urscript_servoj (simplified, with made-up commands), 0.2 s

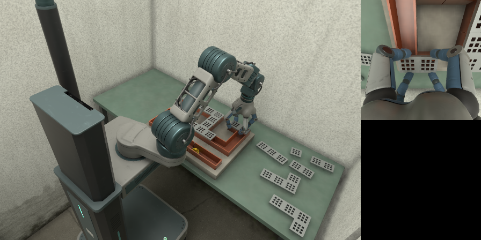R joints 78 -66 33 94 0 53 -54, 507 -246 72, -1 1 -100, 74 68 0, 68, tips 0 -44 156, 43 0 156, 0 43 156, -42 0 156. Torso joints 565. Base. Camera -384 -527 857, 61 43 -66, 62 -78 6
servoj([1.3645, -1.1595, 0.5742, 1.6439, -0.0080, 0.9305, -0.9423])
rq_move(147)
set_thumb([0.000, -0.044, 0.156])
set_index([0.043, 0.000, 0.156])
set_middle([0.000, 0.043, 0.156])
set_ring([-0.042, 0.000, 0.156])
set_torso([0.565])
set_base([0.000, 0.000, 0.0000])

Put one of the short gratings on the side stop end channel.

servoj([1.3642, -1.1582, 0.5778, 1.6435, -0.0077, 0.9270, -0.9441])
rq_move(148)
set_thumb([0.000, -0.046, 0.156])
set_index([0.044, 0.000, 0.156])
set_base([0.000, 0.000, -0.0003])
